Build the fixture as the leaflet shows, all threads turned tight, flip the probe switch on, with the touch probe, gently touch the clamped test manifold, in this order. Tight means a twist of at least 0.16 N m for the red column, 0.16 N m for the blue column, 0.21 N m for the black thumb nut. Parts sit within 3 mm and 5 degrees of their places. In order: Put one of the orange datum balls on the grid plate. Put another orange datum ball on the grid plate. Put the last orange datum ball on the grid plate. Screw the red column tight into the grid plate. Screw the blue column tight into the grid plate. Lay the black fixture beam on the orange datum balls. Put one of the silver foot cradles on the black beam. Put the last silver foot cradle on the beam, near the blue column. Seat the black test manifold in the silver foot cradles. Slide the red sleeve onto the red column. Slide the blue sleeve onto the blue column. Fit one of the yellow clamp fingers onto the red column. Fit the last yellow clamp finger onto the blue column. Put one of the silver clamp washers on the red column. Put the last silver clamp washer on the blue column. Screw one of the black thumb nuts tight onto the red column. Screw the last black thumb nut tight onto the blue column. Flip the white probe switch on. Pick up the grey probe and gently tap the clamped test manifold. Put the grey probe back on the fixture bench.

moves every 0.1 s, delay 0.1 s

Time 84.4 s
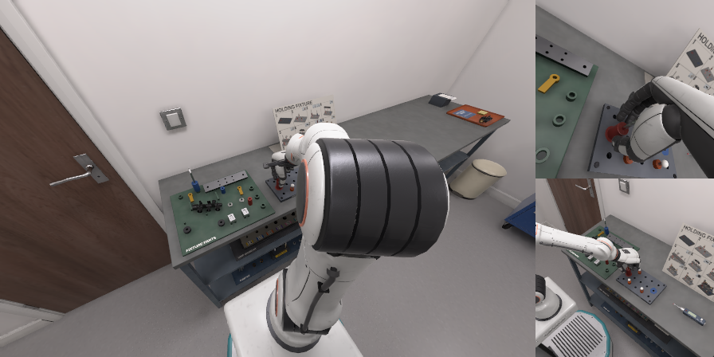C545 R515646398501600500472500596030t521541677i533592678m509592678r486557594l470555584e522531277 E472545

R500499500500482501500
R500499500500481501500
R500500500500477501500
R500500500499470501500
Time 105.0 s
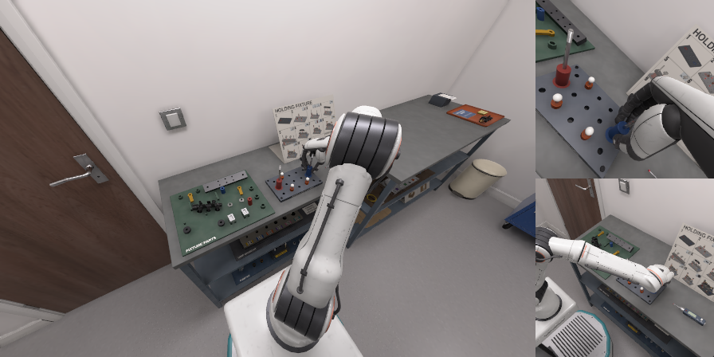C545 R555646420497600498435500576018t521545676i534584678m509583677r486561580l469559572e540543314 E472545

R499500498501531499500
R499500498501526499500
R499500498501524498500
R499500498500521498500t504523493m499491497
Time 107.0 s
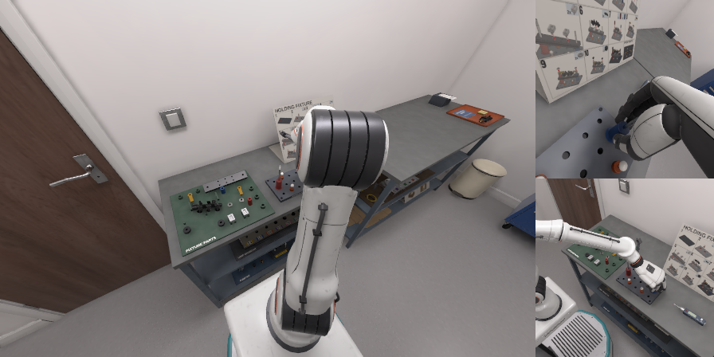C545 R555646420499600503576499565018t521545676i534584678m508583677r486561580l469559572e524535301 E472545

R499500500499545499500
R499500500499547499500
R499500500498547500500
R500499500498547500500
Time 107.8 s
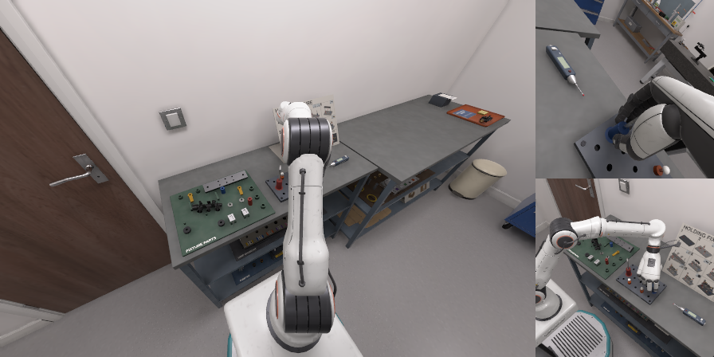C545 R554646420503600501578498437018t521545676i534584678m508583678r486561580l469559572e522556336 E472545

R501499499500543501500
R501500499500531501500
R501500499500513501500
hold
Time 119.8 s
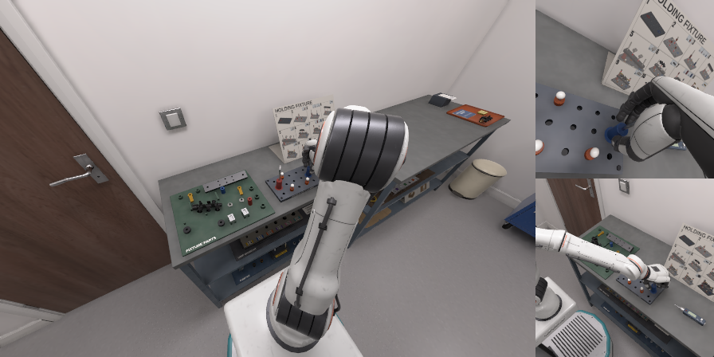C545 R554645420501600500472501596030t522541677i534591678m508592678r486557594l470555585e533537304 E472545

R500500499500467502500
R501500499500461501500
R500500499499457501500
R500500499499454502500t500504500i500499501m501497500
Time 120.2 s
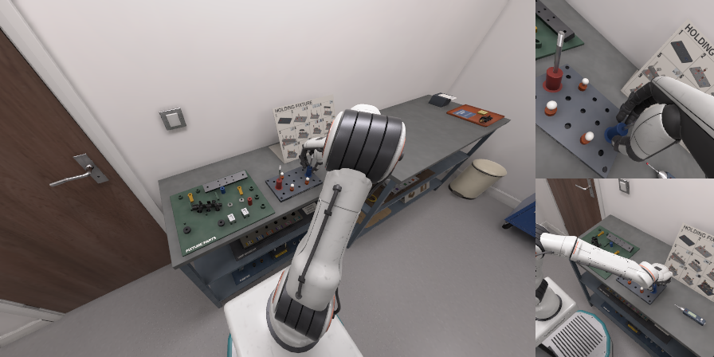C545 R554645420502600501427501568030t522541677i534591678m508592678r486557594l470555585e541544316 E472545

R500500499498452502500t500506500i500497501m501495500
R500500499498455501500i500496500
R500500500498471501500t499501500i500494500m500495500
R499500500498490501500i500494500m500498500
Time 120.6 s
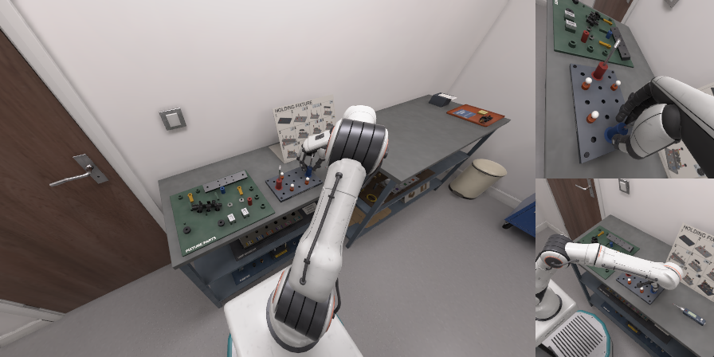C545 R554645420501600502400501507023t522544677i534588678m509588678r486557594l470555585e546556331 E472545

R499500499498498500500t499503499i500499500m500499500
R500500498499502500500t500510498i499498499m500498499r500500499l500500499
R500500498499519500500t501515496i499496498m499496498r500500496l501500496
R499499499499537500500t502518495i499493497m499494497
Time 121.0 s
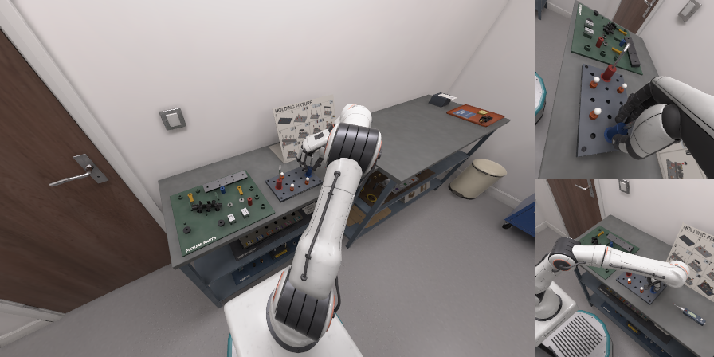C545 R555645420500600500400500508020t521545677i534587678m509587678r486557593l470555584e546555329 E472545

R498499499500546500500m499493497r500500496l501501496
R498498499501549500500i498493498r500500496l501501496
R498498499502547499500r499500496
R498498499502544499500r499501496l500501497
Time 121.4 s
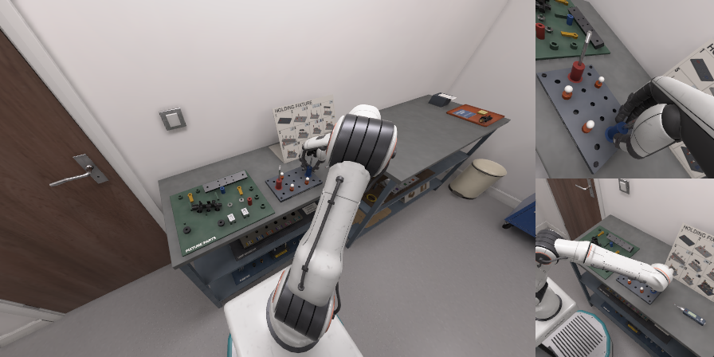C545 R554645420500600498422501563018t521546677i534586678m508586677r486557588l470556580e542545317 E472545

R498498499502537499500i499492498r500501496l500501497
R498498500502530499500
R498499500501526498500r500501496l500501497
R498499500501525498500
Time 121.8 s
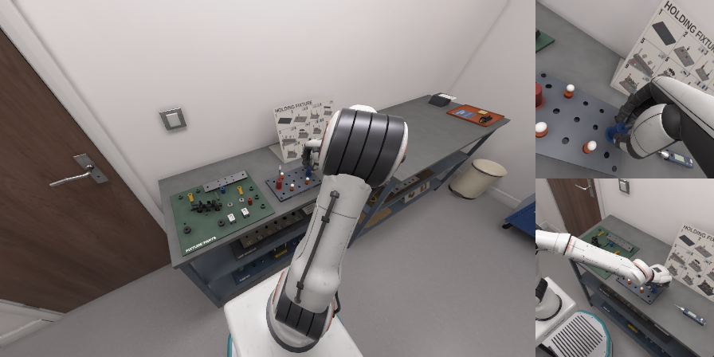C545 R554645420499600499468501595018t521546677i534586678m508585677r486557584l470557576e534537305 E472545

R498499500501522499500
R499499500501519499500t504517495r499502498l500501498
R499499500501516499500
R498499500500516499500
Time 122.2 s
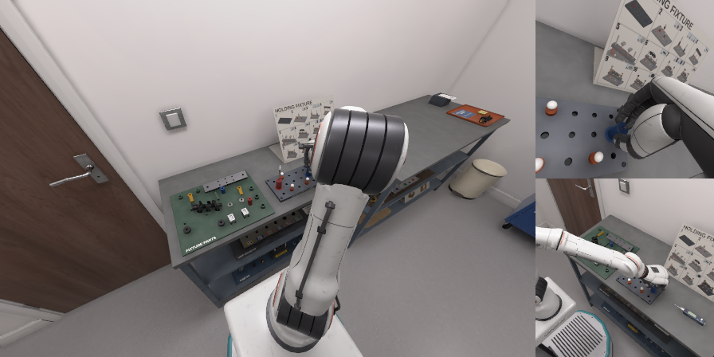C545 R554645420499600499505501600018t521546677i534586678m508585677r486559580l469559573e529535299 E472545

R498499501500516499500r500502499
R498499501500516499500
R498499500500516499500
R498499501500516499500
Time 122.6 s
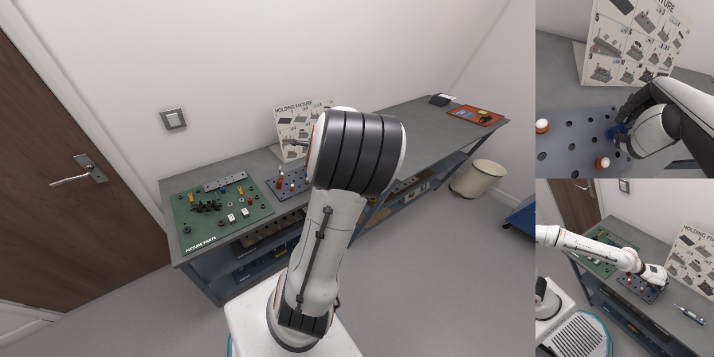C545 R554645420499600499526501596018t521546677i534586678m508585677r486561579l469559572e528534298 E472545

R498499501500517499500
R498499501500517499500
R499499501500516499500
R499499501500519499500
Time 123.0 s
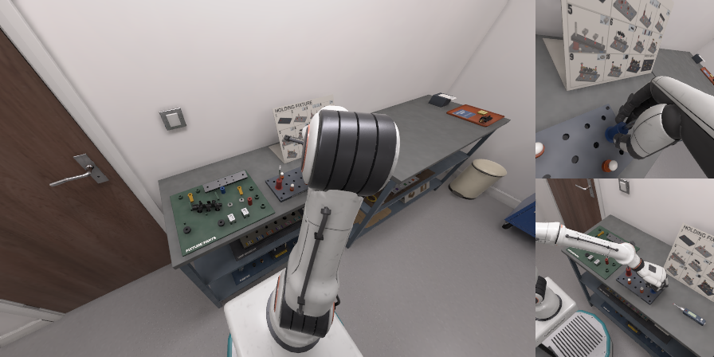C545 R554645420499600500550501587018t520546677i534586678m508586677r486561579l469559572e526534298 E472545

R499499501499526499500
R499499501499533499500t506517495i498492497
R499499501499538499500
R500499501499544499500
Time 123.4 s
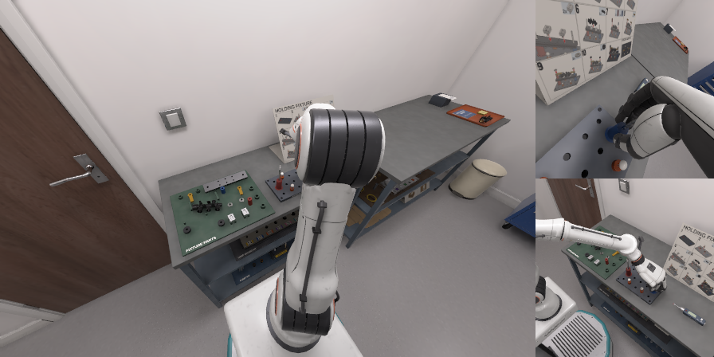C545 R554645420499600500579501561018t521546677i534586678m508586677r486561579l469559572e524536303 E472545

R500499501499547499500
R500499501499548498500
R500499501499548499500
R501499501499548500500
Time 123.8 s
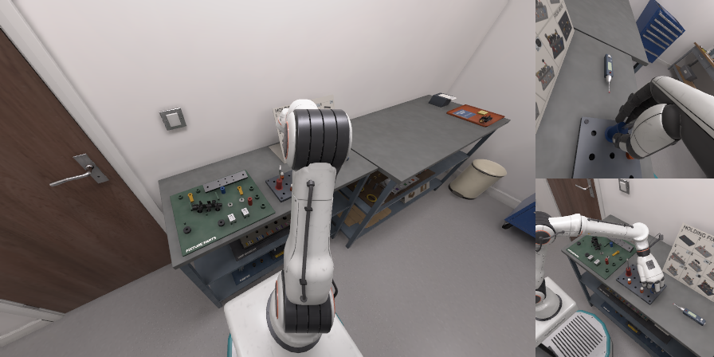C545 R554645420500600501600500497018t522546677i534586678m508585677r486561579l469559572e521543319 E472545

R502499500498548500500
R502499500498548500500
R502499499499547500500
R502499498499546500500
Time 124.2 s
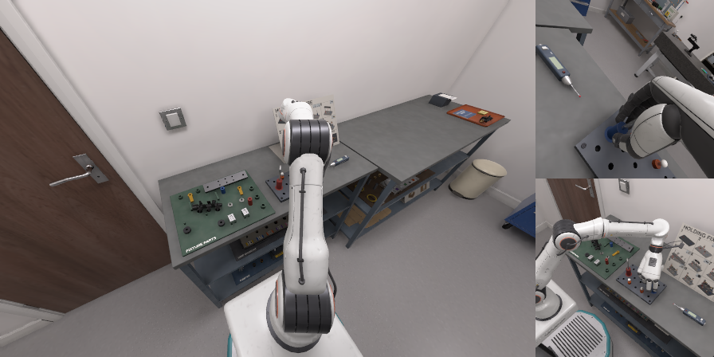C545 R554645420500600500565500424018t522546677i534586678m508585677r486561579l469559572e525562342 E472545

R502499499499538500500
R502499499500520501500t502517495m500496498
hold
hold
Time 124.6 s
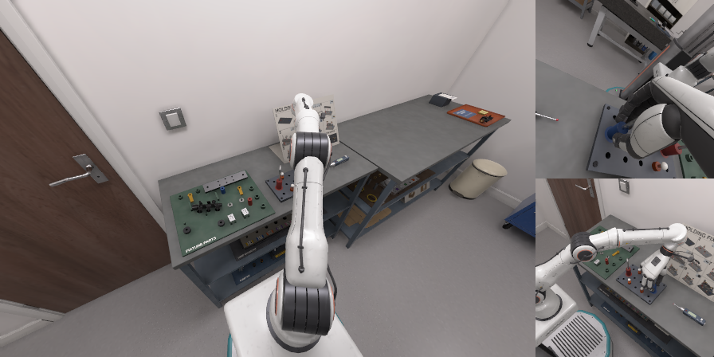C545 R554645420500600500527500404018t522546677i534587678m508585677r486561579l469559572e529571348 E472545

R501499498500501500500t502510497i499494498m500497499
Rt500502500i500499500m500499500
R501498498500501500500t500499500i500501500m500501500
R501499498500499500500t500499500i500502500m500502500
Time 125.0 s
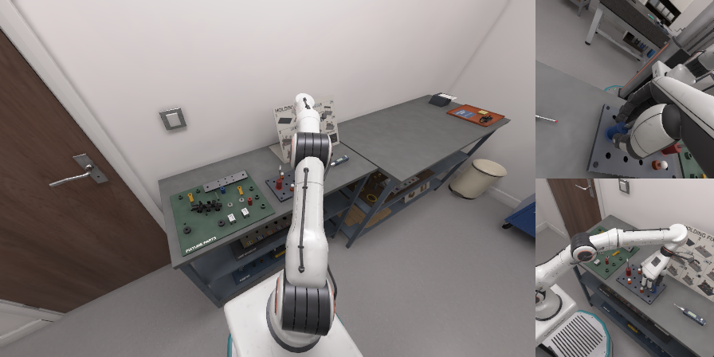C545 R554645420500600500526500403019t522545677i534586678m508585677r486561579l469559572e530571348 E472545

R501499499500483500500t501499500i500503500m500503500
R500499499500465500500t501499500i500503500m500503500
R498498499500456500500t501497499i500504500m500504500
R498498499501453500500m500503500
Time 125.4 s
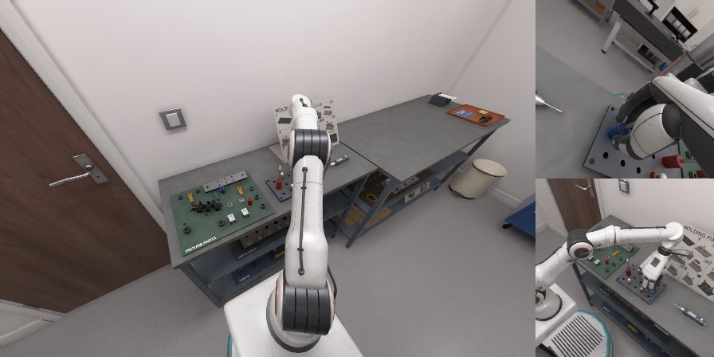C545 R555646420499600500550500413025t522543677i534589678m508588677r486561579l469559572e526565344 E472545

R499497499501452500500r500500501l500500501
R499497498501452499500r500499502l500499502
R498498499501452499500t499500500r500497509l501497508
R498498499501451500500m501501500r500498506l501498505
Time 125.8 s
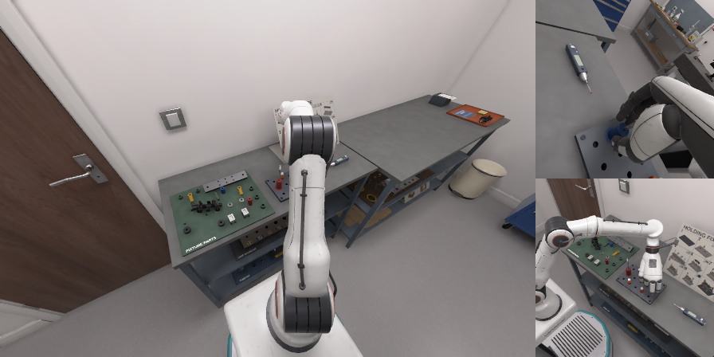C545 R555645420499600499595500468030t522540676i534592678m508591678r486561580l468559573e522549328 E472545

R499498498502451500500r500496506l502497505
R499498498502452501500r500497505l501498504
R499498498502457501500
R500497498502462500500r500500503
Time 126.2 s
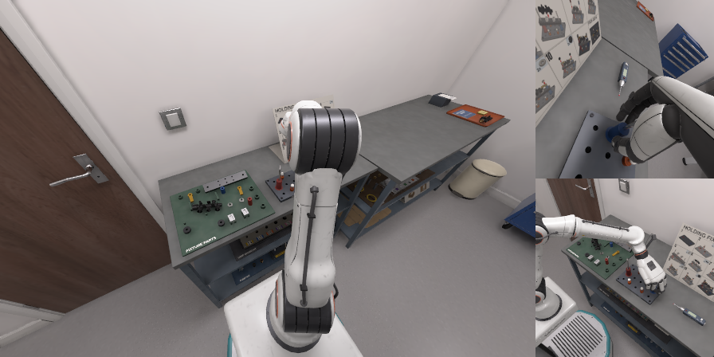C545 R554646421500600498588501548031t521540676i534592678m509592678r486556590l470554581e524537306 E472545

R500497498502466501500r500501502l500501502
R500498498502473501500r500501502
R501498499502480500500l500501502
R501498499501483500500r500501502
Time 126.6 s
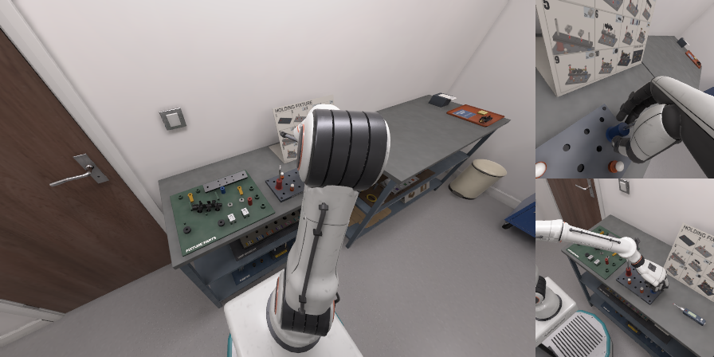C545 R554645420500600499556501583031t521540676i534592678m509592678r486556593l470555583e525535299 E472545

R501499499501483501500
R501499499501483501500
R501498499501484501500
R501498499500484501500
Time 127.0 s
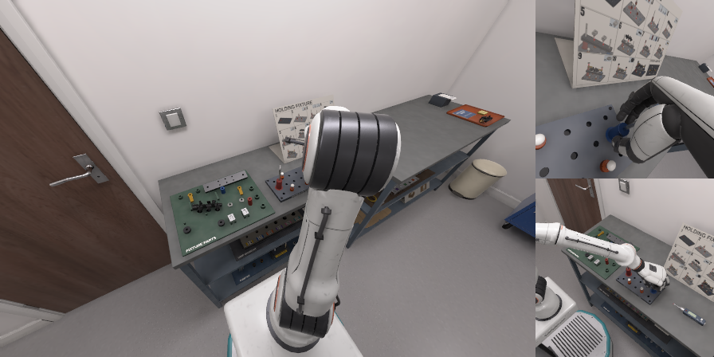C545 R554645420501600499533500594031t521540676i534592678m509592678r486557594l470556584e527534298 E472545

R501499499500484501500
R501499499501484501500
R500499499501484501500
R500499500500484501500
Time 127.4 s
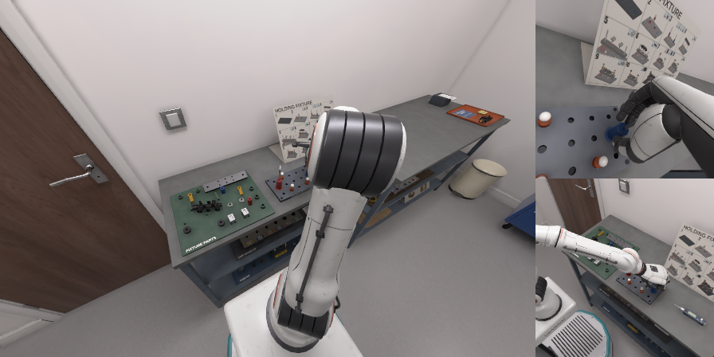C545 R554645420501600499512500599031t521540676i534592678m509592678r486557594l470556584e529535298 E472545

R500500500500482501500
R500500499500479501500
R500498499501477501500
R500499499500476501500
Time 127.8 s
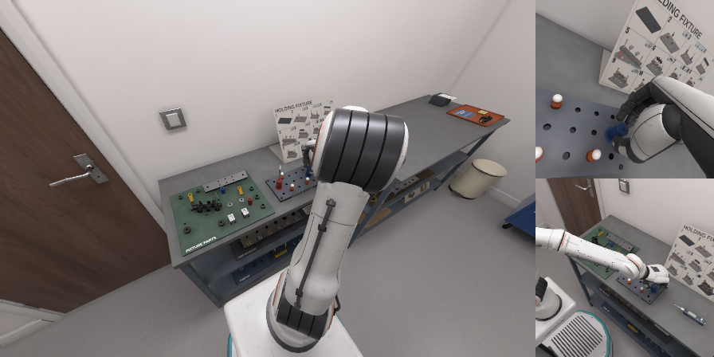C545 R554645420501600500483501599031t521540676i534592678m509592678r486557594l470556584e532536301 E472545

R500499499500472501500
R500499500500465502500
R501499500499460502500
R501500499499456501500
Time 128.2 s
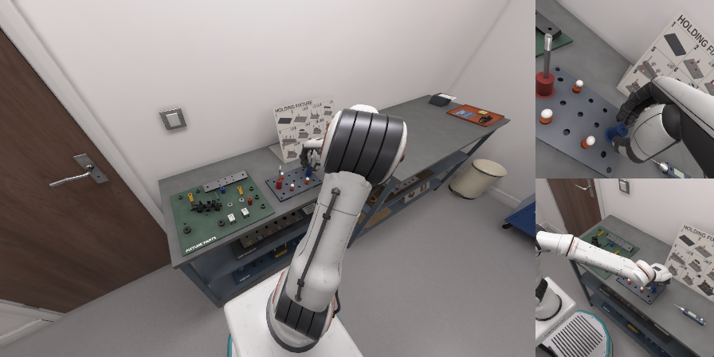C545 R554645420501600501442500582031t521540676i534592678m509592678r486557594l470556584e537540309 E472545

R500500499499453501500t500503500i500496500m500497500
R500500499499452502500t500504500i500495500m500496500
R500500499498458502500i500495500m500496500
R500500499497476501500t500499500i500495500m500496500
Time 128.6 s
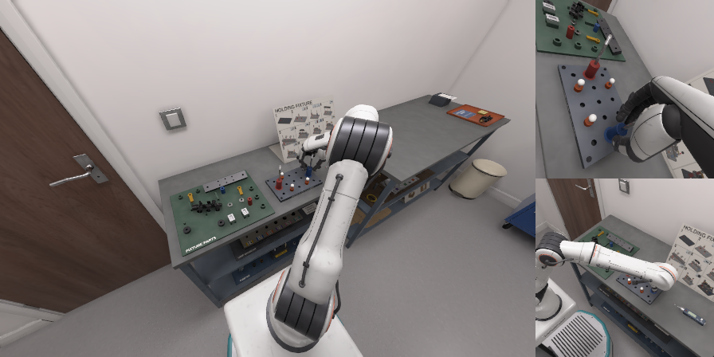C545 R554645420501600502403501525026t522542676i534589678m509590678r486557594l470556584e545551326 E472545

R499500499498491500500i500495500m500496500
R499500499498498500500i500500499m500496500
R500499499499505500500i500499499m499500500
R500499499499523500500t500505499i499497499m500499499r500500498l501500499
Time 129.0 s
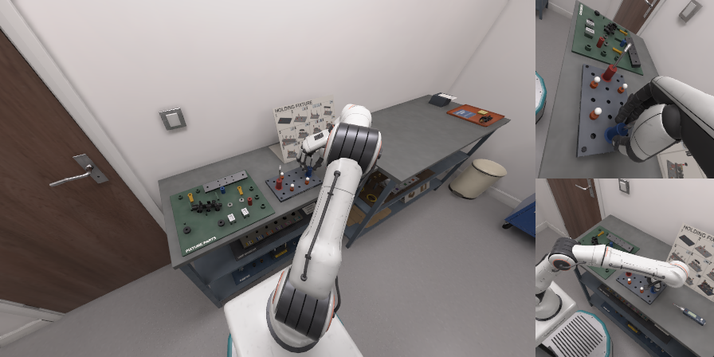C545 R554645420500600501400500502023t521541676i534586678m509586678r486557594l470556584e547557332 E472545

R500498498500540500500t501511498i499493499m500496498r500500496l501500496
R500498498501547500500t501515496i498492498m500494497
R500498498501548500500t502513497r500500496l501501496
R499498498502546499500t502513497i499492498m499494498r500500496l501501496
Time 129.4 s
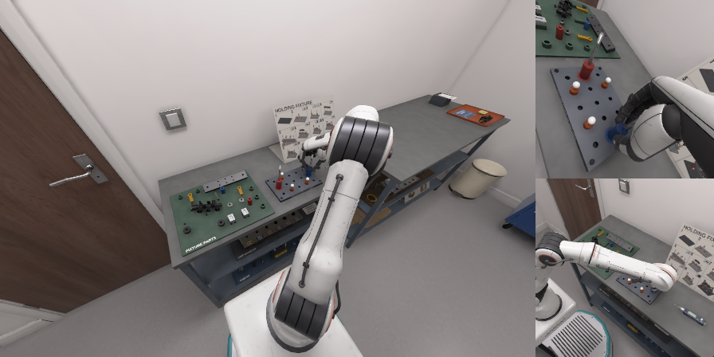C545 R554646420500600498413501550020t521544676i534585678m509585677r486557591l470556581e543547321 E472545

R499498498502543498500r500500496
R499498498502536499500t503513497i499492498r499501496l500501497
R499498499502529499500r499501496l500501497
R499498499501526498500
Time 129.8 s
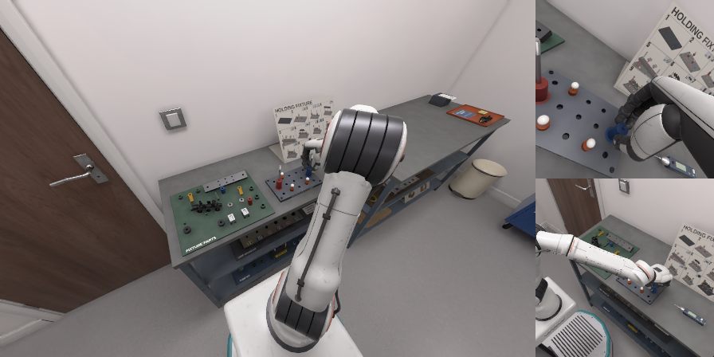C545 R554645420499600499465501594019t520544676i534584678m508585677r486557585l470557577e534537304 E472545

R499499499500525498500r500501496l500501497
R499499499501521499500
R499498499501518499500
R499499499500516499500r500502498l500501499
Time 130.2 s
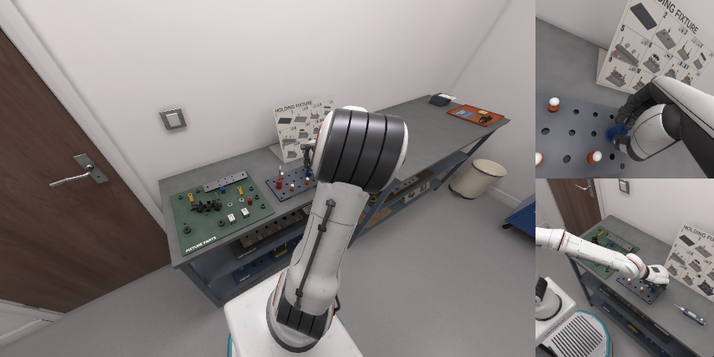C545 R554645420499600499496501600019t520544676i534584678m508584677r486558582l469558574e531535300 E472545

R499499499500516499500
R499499499500516499500
R498499499500516499500r499502499
R498499499500516499500
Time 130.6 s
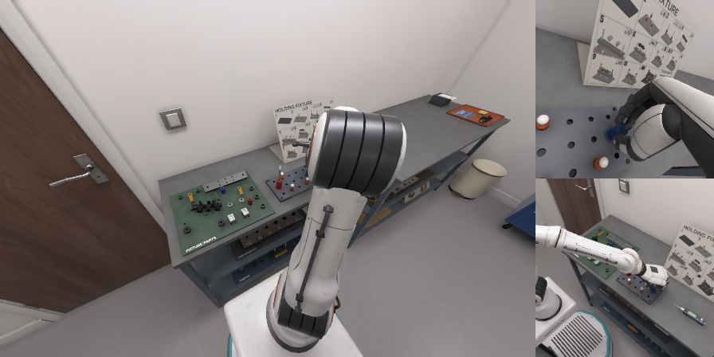C545 R554645420499600500521501598019t520544676i534584678m508584677r486560580l469559573e528535298 E472545

R498499499500516499500
R498499499500517499500
R498499500500517499500
R498499500499516499500
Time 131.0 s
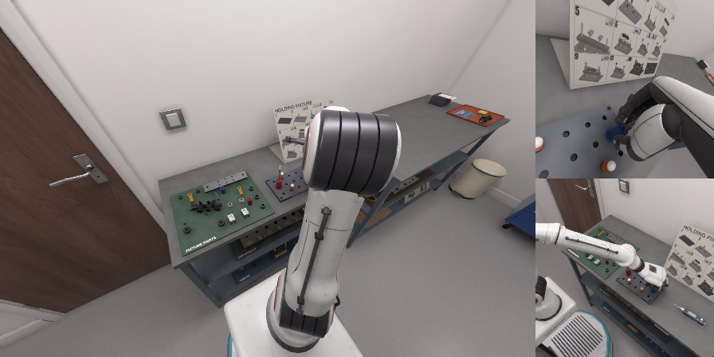C545 R554645420499600500545500589019t520544676i534584678m508585677r486561580l469559573e526534298 E472545

R498499499499520500500t505513496i498492497
R498499500500527500500
R499499500500533499500
R499499500499539499500
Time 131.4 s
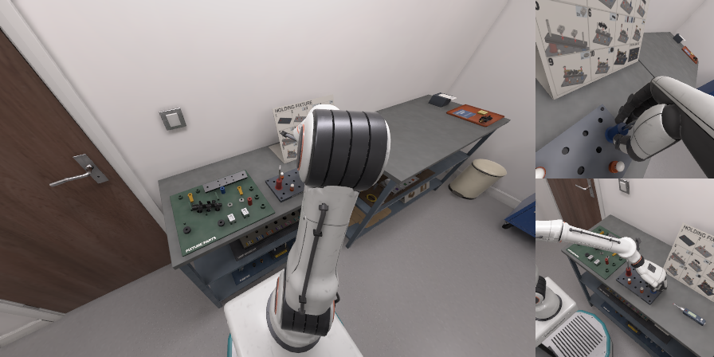C545 R554645420499600500570501571019t520544676i534584678m508585677r485561580l469559573e524535301 E472545

R499499500499545499500
R499499500499548499500
R499499500498548499500
R499499501498548500500
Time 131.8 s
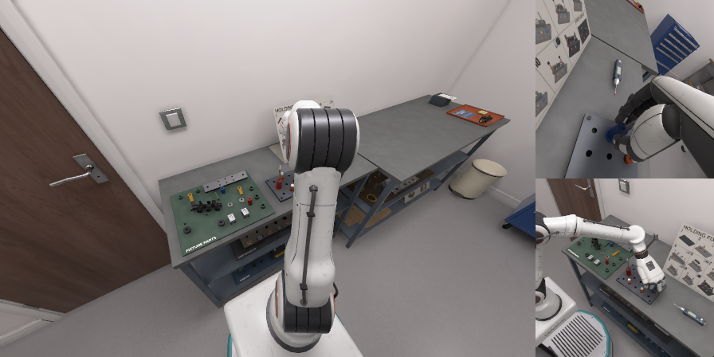C545 R555645420500600501599500513019t521544676i534584678m508584677r485561580l469559573e522541315 E472545

R500499500499549500500
R500499500499549500500
R500499500499548500500
R501499500499547500500
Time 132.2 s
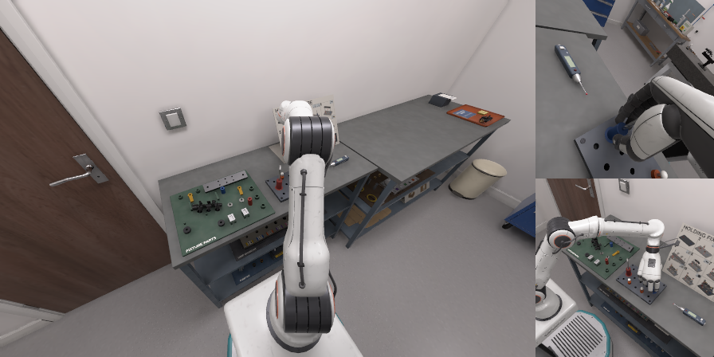C545 R554645420500600501582500443019t521544676i534584678m508584677r485561580l469559573e522554334 E472545

R501498499499546501500
R501499499500536501500
R501499499500518501500
hold
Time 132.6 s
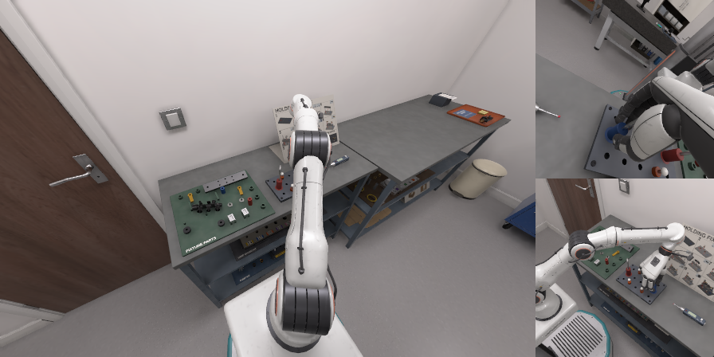C545 R554646420501600500528500404019t521544676i534584678m508584677r485561580l469559573e529571348 E472545

hold
hold
R500498499500501500500t502507499i499495499m500498500
Rt500501500i500500501m500500501
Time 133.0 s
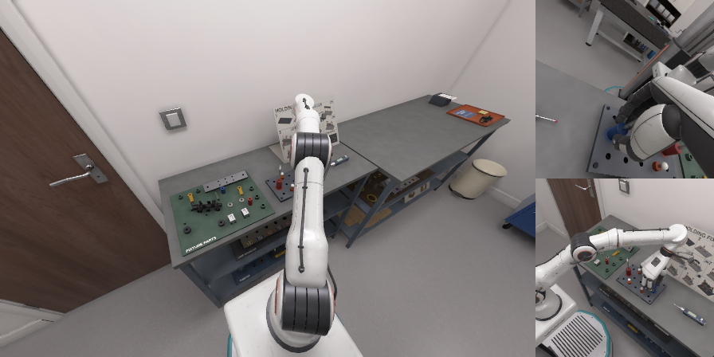C545 R554646420500600500527500404019t521544676i534584678m508584677r485561580l469559573e529571348 E472545

R501498499500502500500t500499500i500501500m500501500
R500499499501499500500t500499499i500502499m500502499
R500500499501482500500t501498499i500502499m500502499
R500499499500465500500t500497500i500503500m500503500
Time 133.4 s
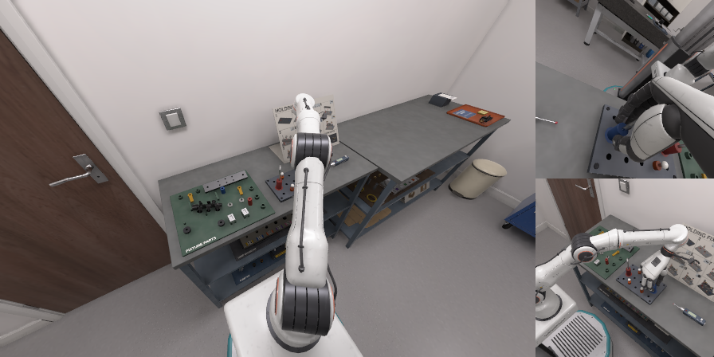C545 R554646420500600500526500403022t521543676i534586678m508586678r485561580l469559573e529571348 E472545

R499498499500456500500m500502500
R499498499501453500500t500500501i500503500m500503500r500499501l500499501
R498497499501452500500i500504500m500503500r500496504l501497504
R498497499501452500500i500503500m501503500r501496506l500498504
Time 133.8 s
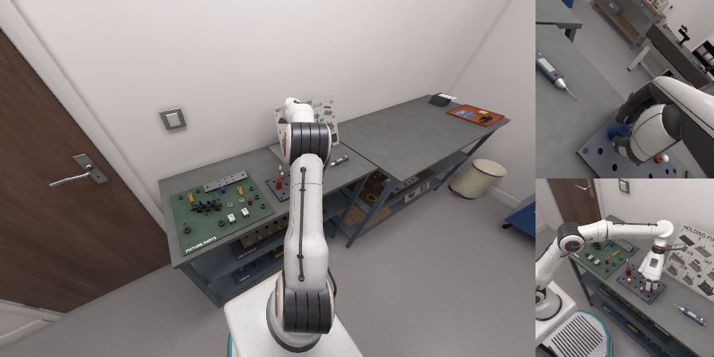C545 R555646420499600500577500436028t521540676i534589678m508589677r486561580l469559573e523557337 E472545

R498498499501452500500r500498509l501498508
R499498498501451500500r500499506l501499506
R499498498501452500500l501500504
R499498498502453500500r500500503l501500502
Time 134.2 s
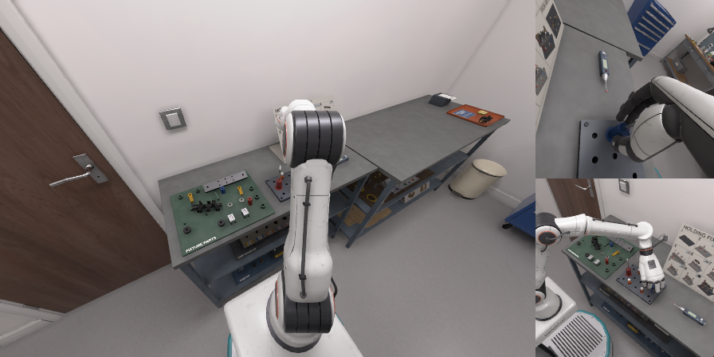C545 R554646421499600498599501515030t521541676i534592678m509592677r486557589l469556581e522540314 E472545

R499498498502457500500r500500503l500500503
R500498497502461501500r500500503
R500499498502466501500r500500502
R501498498502474501500
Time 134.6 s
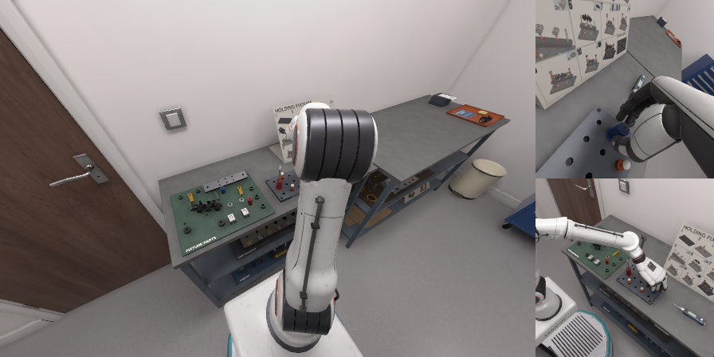C545 R554646420500600498575501566030t521541676i534592678m509592677r486557592l469556584e524536303 E472545

R501498499501480501500
R500498499501483501500r500500501l501499500
R501499499501484501500
R501499499501483500500
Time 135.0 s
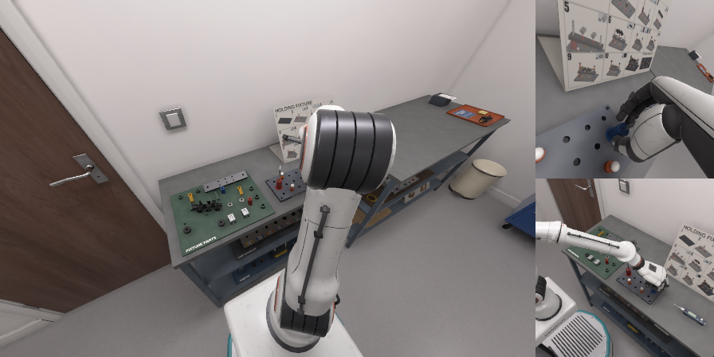C545 R554645420500600499545501589030t521541676i534592678m509592677r486557594l470555585e526534298 E472545

R501499499501483500500
R501499499501484501500
R501499499500485501500
R501499499500485501500
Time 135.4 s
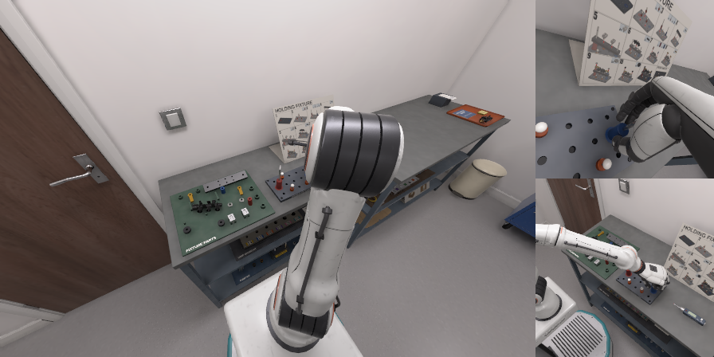C545 R554645420501600499524500597030t521541676i534592678m509592677r486557594l470555584e528534298 E472545

R500500499500484501500
R500500499501484501500
R500500499500482501500
R500499499500479501500
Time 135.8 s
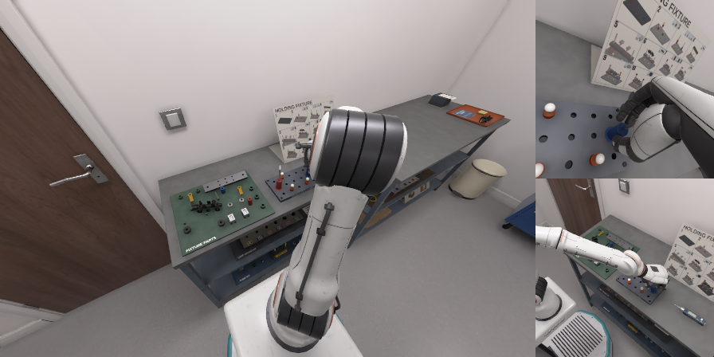C545 R554645420501600500496500600030t521541676i534592678m509592677r486557594l470555584e531535300 E472545

R500499500500477502500
R500499499500476502500
R500499499500473501500
R500499499500466501500
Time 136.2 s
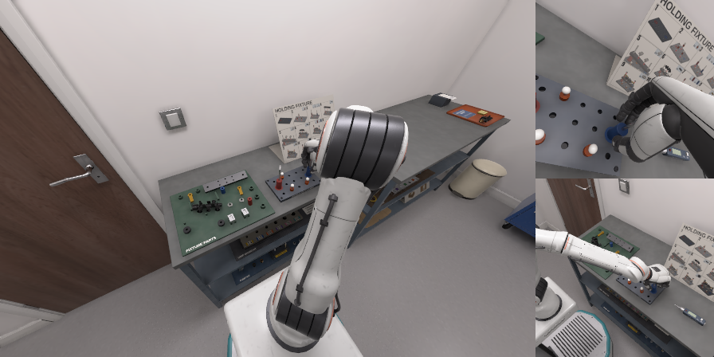C545 R554645420501600500461501592030t521541676i534592678m509592677r486557594l470555584e535538306 E472545

R500500499500460502500
R500500499499456502500
R501500499498454501500t500503500i500496500m500497500
R501500499498453501500t500504500i500495500m500496500
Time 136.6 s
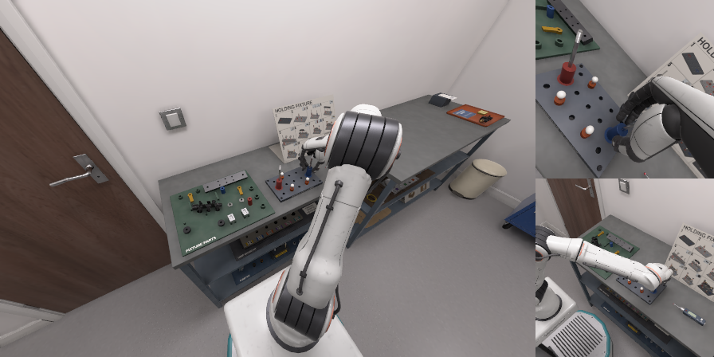C545 R554645420502600501419500559030t521541676i534592678m509592677r486557594l470555584e541544316 E472545

R500501499498457502500t500504500i500495500m500496500
R500501499498474502500t500501500i500494500m500496500
R499500499498491501500t500499500i500494500m500496500
R499499499498497500500i500499499m500496500
